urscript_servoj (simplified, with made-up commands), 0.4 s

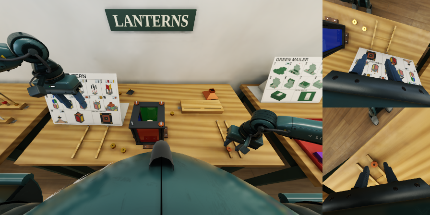R joints 83 80 -114 125 -110 66 -104, 309 -335 60, 0 1 -100, 44 90 1, 41. L joints 111 71 -106 112 -82 92 -140, 400 341 250, -2 1 -100, -1 100 1, 52. Torso joints 499. Base. Head 0 49. Camera 107 0 564, 66 0 -75, 0 -100 0
right: servoj([1.4494, 1.3950, -1.9934, 2.1862, -1.9166, 1.1460, -1.8134])
right: rq_move(161)
left: servoj([1.9309, 1.2467, -1.8479, 1.9609, -1.4388, 1.6073, -2.4353])
left: rq_move(134)
set_torso([0.499])
set_base([0.000, 0.000, 0.0000])
set_head([0.0010, 0.8479])

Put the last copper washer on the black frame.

right: servoj([1.4285, 1.4057, -2.0038, 2.1592, -1.9346, 1.1199, -1.8392])
set_base([0.000, 0.000, 0.0002])
